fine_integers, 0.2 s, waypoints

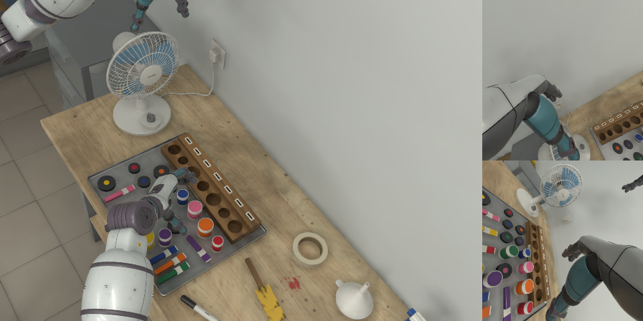R 693 -236 226, 55 -22 -80, 62 75 22, 119, tips 21 -14 152, 34 130 154, 9 130 155. L 817 92 580, -1 0 -100, -100 0 1, 119, tips 21 14 152, 30 -130 154, 6 -130 154. Base. Camera 283 -814 1371, 44 43 -79, 79 -60 12
69324,-23601,22636,9233,23272,-47,11900,2143,-1373,15187,3400,13024,15353,889,13024,15452,81680,9180,57999,22164,-22189,-36,11900,2137,1351,15194,2994,-12958,15361,581,-13009,15448,0,0,0

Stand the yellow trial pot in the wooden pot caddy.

66025,-21549,19508,11299,25111,227,11900,2124,-1353,15192,3401,13028,15372,890,13026,15452,81715,9193,58135,22212,-22213,-9,11900,2137,1350,15194,2994,-12957,15361,581,-13008,15449,-1,49,-7
